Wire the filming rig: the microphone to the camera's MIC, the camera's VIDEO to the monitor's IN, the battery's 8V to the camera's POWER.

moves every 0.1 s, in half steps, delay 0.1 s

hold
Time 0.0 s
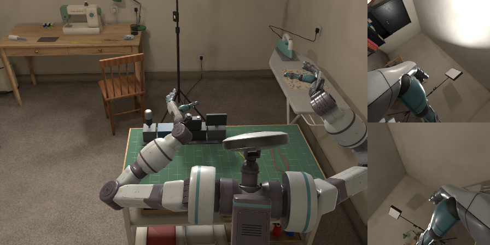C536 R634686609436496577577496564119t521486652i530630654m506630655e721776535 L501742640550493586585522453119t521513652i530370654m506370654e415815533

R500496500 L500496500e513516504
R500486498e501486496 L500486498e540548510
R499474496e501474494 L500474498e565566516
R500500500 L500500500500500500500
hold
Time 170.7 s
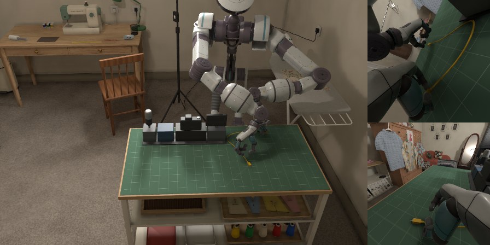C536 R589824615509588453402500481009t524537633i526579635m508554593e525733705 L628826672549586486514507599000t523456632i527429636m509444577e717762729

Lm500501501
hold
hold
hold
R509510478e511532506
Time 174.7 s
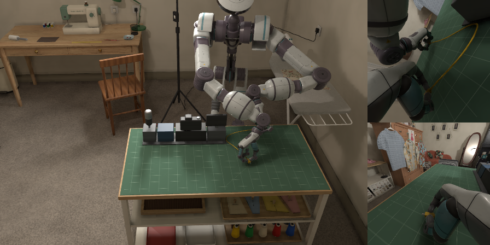C536 R590826606509587452402500481000t524544633i527571636m509556578e530750709 L626820672549586486515507599000t524456633i527429635m509444578e716761728

R469400511t503518491i504482488 L483422494502508500500e497470480
R469396511502502500500t503520489i503479486m500500501 L483418494502510498500e499464478
R467396511502504500500t503522487i502478484 L483418496504512497500e499464480
R467394511502504500500t504523486i504476483 L483418494504514499500e500464484
R467396511502504500500 L483418494504514499500e500464484
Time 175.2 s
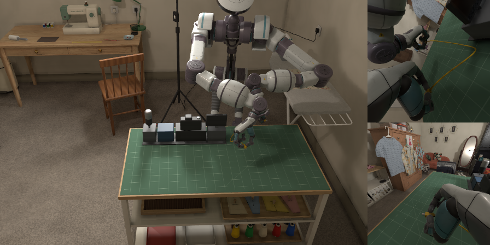C536 R583801609508587451401500483000t523544633i527571636m509556578e517737706 L622800670548586484523505597000t524456633i527429635m509444578e716754723

R465396511502504502500t505523486 L483418496504514499500e497464482
R461398512502504502500e460428500 L481416495502514500500e495462481
R454402515502504500500e454418505 L479414495502514500500e493462481
R442406519502504500500e445424510 L475412494504516499500e489462477
R431418525502504500500e436436518 L469418493504516497500t501491497i503513492e482464472
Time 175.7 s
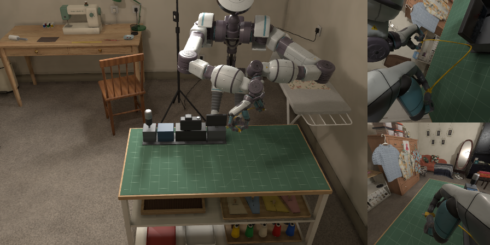C536 R573775612507587452401500486000t524544633i528571636m509556578e505720707 L617778669546586480535503594000t524456633i527429635m509444578e715744719

R421430528502504500500e429430523 L462428490504516497500t501489496i503514491
R413438529502506500500e424432530 L453432485504516497500t502487494i503516489
R406450532 L449442483504514499500t501491497i502512492
R402462533504504501500 L443450482502514500500t502488495i502515490
R398468534504504501500 L438456481502514500500t502489496i501514491
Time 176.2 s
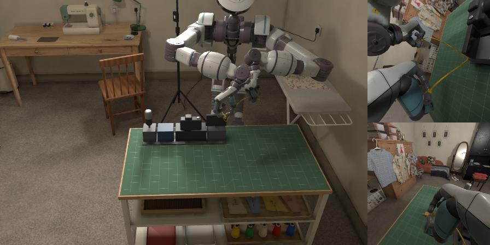C536 R551760620505588452401500490000t524544633i528571636m509556578e486705713 L606761666544586476548500588000t524456633i529430635m509444578e708737711

R398472536502504500500 L431464482502514498500
R398474536502504500500t505522488i504478485 L428466479502514498500t502490496i498512491e439482459
R400472535502504500500t505519489i504480486 L424470479502514498500i503512492e437480461
R400470533502504500500t505520489 L426468479502514500500
R400472535502504500500t505519489 L426472481502516500500t502490496
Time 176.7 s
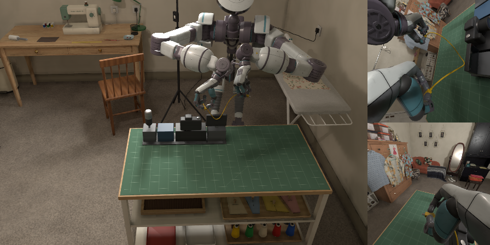C536 R526752629503588453400500493000t524544633i527571636m509556578e465700726 L588752660543586472558497581000t524457633i528430635m509444578e693733701

R400474535502504502500t505516492i504484489m500500498 L426470479502516500500t502489495i502513491
R400470535502504502500t504512494i503487492 L426470477502514500500t502490496i501512492
R402470533500504500500m500500499 L428470479502514498500
R412476532500504500500t502510495i502489493m500500501 L435474482500512498500t503488496i503513492e446478478
R427480527 L445476486500510500500t502488496
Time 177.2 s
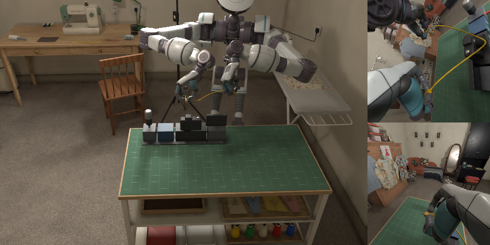C536 R500745638502588453400500496000t526544633i528570636m509556577e447698742 L569745655540586469568494573000t524457633i527430635m509444578e676729693

R446484520502502502500 L460484488500508500500
R463488512 L474488492500508500500t501490496i501512492
R482496505 L487496494t502490496
R494500501500502500500
R500500500
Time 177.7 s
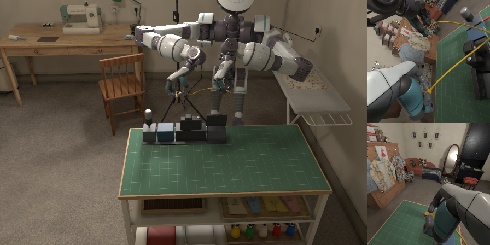C536 R490742642501589454400499497000t525543633i527570635m509556578e439697750 L561741652539586467572494569000t524457633i527430635m509444578e668726690

hold
hold
hold
hold
hold
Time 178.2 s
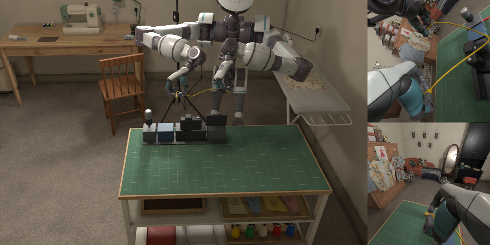C536 R490742642500589454400499498000t525543633i527570635m509556578e439697750 L561741652539586467572494569000t524457633i527430635m509444578e668726690

hold
hold
hold
hold
hold
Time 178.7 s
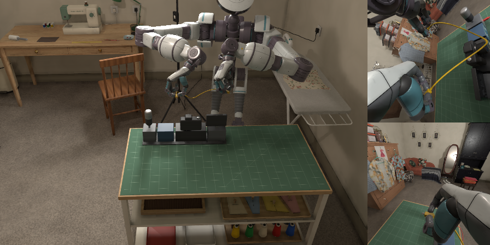C536 R490742642500589454400499498000t525543633i527570635m509556578e439697750 L561741652539586467572494569000t524457633i527430635m509444578e668726690

hold
hold
hold
R489506518 L486508514502504500500
R477514538 L470518531502510500500
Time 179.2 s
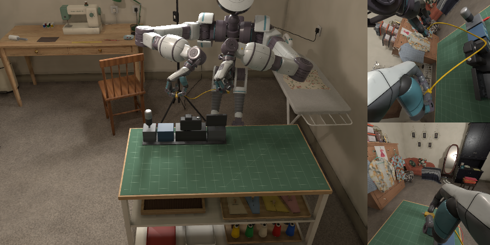C536 R490742642500589454400499498000t525543633i527570635m509556578e439697750 L561741652539586467572494569000t524457633i527430635m509444578e668726690

R464522558502502500500 L455526547502516498500
R456524569502504500500 L444530557501520496500
R449528578502504500500e454510570 L435536566501524496500e458512492
R446532585502504500500t502512495i503488493m500499501 L432542571501526496500
R445532589502506500500 L430542573503526495500
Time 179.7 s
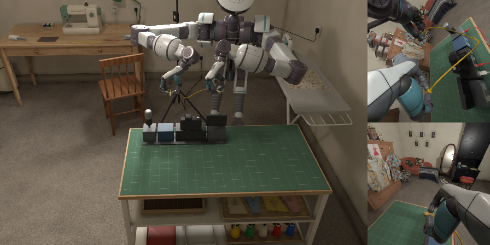C536 R479748658499589455400499500000t525543633i527570635m509556578e430700763 L548749666535585462582491556000t524457633i527430635m509444578e661729689

R445534589t502515493i503486491 L428542574503526495500
R444532587504504499500t502517492i502483489 L428544574503526495500
R445534589504504499500t502519490i501481487 L428544574501526496500e441518497
R445532589504506499500t503521488i502479485 L430544571501526496500e441516499
R445534589502506500500i504479485 L432546569501526496500t502488495i503513491e441520501
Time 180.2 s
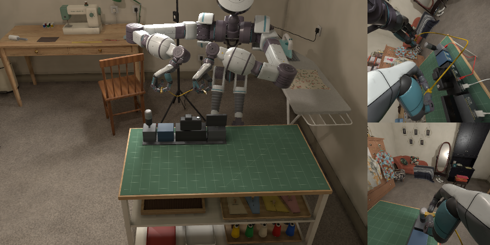C536 R465757681498590456400499504000t524544633i528571636m509555579e419706786 L529760684530585456592486536000t524457633i527430635m509444578e646734687

R444540587502506500500 L438558560501528496500e450532505
R447550581504504499500 L443570549501528496500t502490496i503512492e460536506
R451562566504506499500t505517491i504482488m500501499 L454586533501528496500t502489495i502513491e477540510
R459576551t505519490i504481487 L462598518501528496500t502486494i502515490e490546512
R466590531502504502500t504516492i503484490 L471606498502518498500t503483492i503518488e498552514
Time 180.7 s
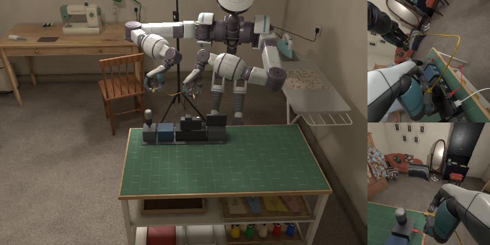C536 R452769701496591458400500509000t525544633i527570636m509556578e414712810 L514777697522584450597481513000t524457633i527430635m509444578e634741688

R472596516t503512494i503488492m500500499 L476606487t503481491i504520487e498556514
R475592506t502510496i500489493 L477596483t504478489i505522485e496552515
R478584501t502512494i499486491m500500501 L480584485t504476487i505524483e494546515
R480564501t502515492i501484490 L478562485e492532511
R480548501t502519490i504482489 L478548485e489524510
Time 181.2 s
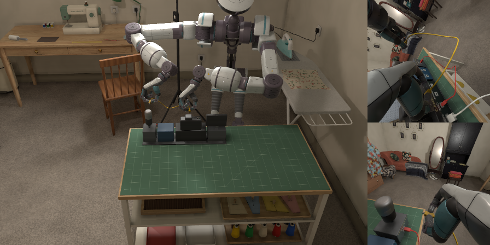C536 R445792704495591459401499510000t527543633i527570635m509556578e413717816 L508802694521584449598480507000t524457633i528430635m509444578e632754692

R482532501t502521489i503480487 L482530487e489514506
R484522500 L486520490
Rt503517492i503484490m500500498 L493510493t504479490i504521485
Rt503513494i503487492 Lt504483492i504518487m500499498
Rt502511495i502489494m500500499 Lt503487494i502514490
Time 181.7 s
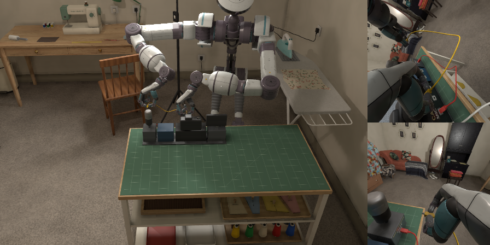C536 R442798705495591459401499510000t525543633i527570636m509556577e413718816 L504808691520584449598481507000t523456633i528430635m509444578e629757693

R500500500t502511495m500500501 Lt503490496i503512492m500500499
Lm500501501
hold
hold
hold
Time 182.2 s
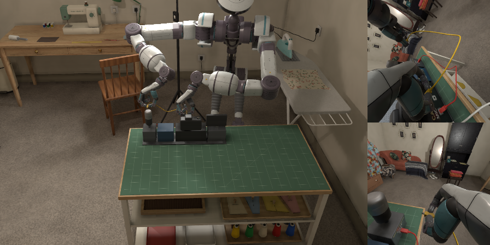C536 R442798705495591459401499510000t526543633i527570636m509556578e413718816 L504808691520584449598481507000t524457633i529430635m509444577e629758694

hold
L500510500498500500500
L498522500
L498536500498498500500
L500542498496496501500
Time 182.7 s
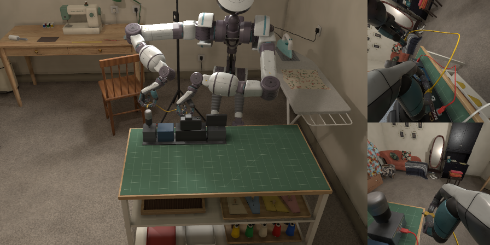C536 R442798705495591459401499510000t526543633i527570636m509556578e413718816 L504810691520583448598481507000t524457633i530430635m509444577e629759694

L500548498496496501500
L499546496
L499536490498498500500e499512506
L500528484
L501518480
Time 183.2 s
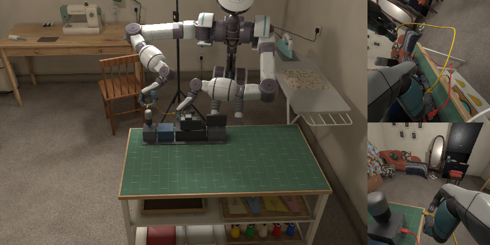C536 R442798705495591459401499510000t526543633i527570636m509556578e413718816 L504821690522582447598481511000t525457633i530430635m509444577e629765696

L503514477
L501506478
L499502480
L500500484
L500500486
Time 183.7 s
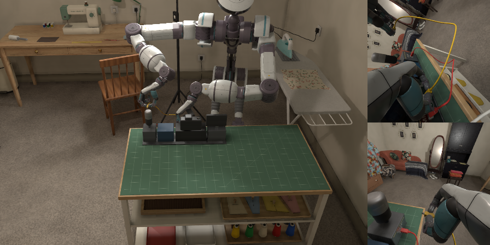C536 R442798704495591459401499510000t526543633i527570636m509556578e413718816 L504823685522582447598481511000t525457633i530430635m509444577e629765697

Lt503489495i500513491m500500501
Lt503486494i501515490
Lt503483492i503517488
Lt503481491i504520487
Lt504478489i505522485
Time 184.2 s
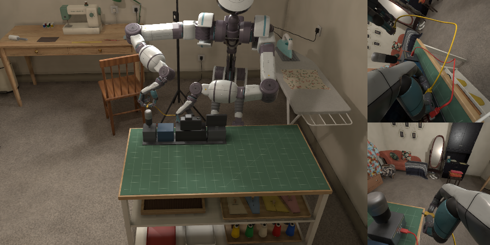C536 R441798705495591459401499510000t526543633i527570636m509556578e413718817 L504823683521582447598481511000t525456633i528429635m509444578e629765696

Lt504476488i505524483
Lt504477487
hold
hold
L505500493500502500500
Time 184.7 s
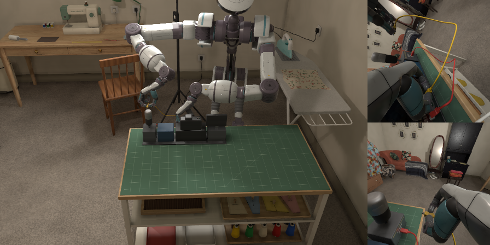C536 R441798705495591459401499510000t526543633i527570636m509556578e413718816 L503823684521582447598481510000t525456633i527429635m509444578e629765696

L506500489502506500500
L508500487502508500500
L508500483502510500500
L508502483
L509502480502504500500
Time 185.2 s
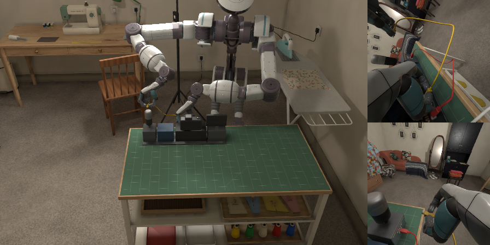C536 R441798705495591459401499510000t526543633i527570636m509556578e413718817 L503823683518583447598481503000t527456633i527429635m509444578e631763696

L507504481
L507504479
hold
Lt500475485i505523485
hold
